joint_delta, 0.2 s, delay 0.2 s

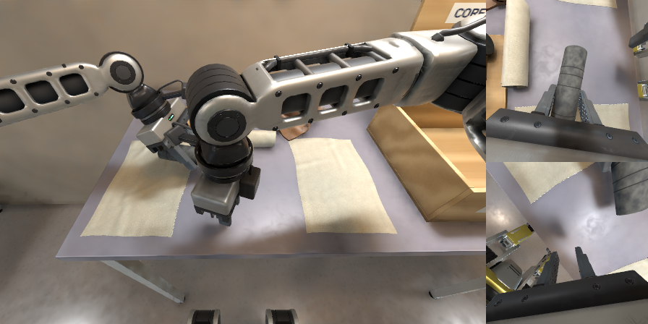R joints 94 11 -92 117 93 -87 34, 290 23 77, 0 1 -100, 95 -31 0, 32. L joints 82 46 -86 100 105 -71 -53, 434 111 57, -10 -45 -89, -97 22 0, 41. Torso joints 377. Base. Head 0 49. Camera 119 0 397, 66 0 -75, 0 -100 0

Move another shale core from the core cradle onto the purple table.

R500500500501500500501500 L488490501506508489459489 B500500500
